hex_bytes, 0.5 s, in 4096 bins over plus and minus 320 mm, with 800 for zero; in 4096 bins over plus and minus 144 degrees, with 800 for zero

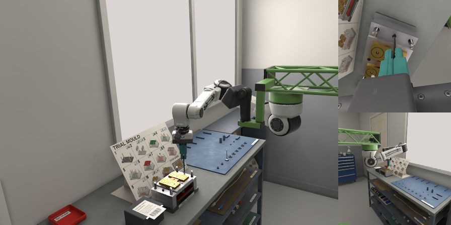R 37 538 1165, 0 100 0, 99 0 -10, 4. Base. Camera 717, -2 26 96, 100 6 0

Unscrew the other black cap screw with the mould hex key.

80080083A802802802FFF800800800
